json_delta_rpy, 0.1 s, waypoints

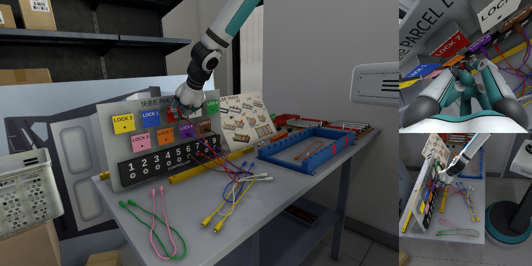R 563 519 242, 57 24 -79, -72 -32 -62, 24, tips 0 16 122, 11 -1 146, -15 -20 76, 12 -15 98, -12 -1 146. Base. Camera -194 640 386, 94 -23 -27, -25 -97 -7

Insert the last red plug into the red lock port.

{"arm": {"position": {"x": 16.9, "y": 5.7, "z": -4.7}, "grip": 0.19, "thumb": {"thumb_x": 0.0, "thumb_y": 11.0, "thumb_z": -17.2}, "index": {"index_x": -16.0, "index_y": 1.5, "index_z": -9.6}, "middle": {"middle_x": 2.0, "middle_y": 2.9, "middle_z": 16.1}, "ring": {"ring_x": 0.8, "ring_y": -2.1, "ring_z": -4.1}, "little": {"little_x": 15.5, "little_y": 2.0, "little_z": -9.2}}, "base": {"forward": -0.3, "left": 0.7, "turn_left": 0.0}}
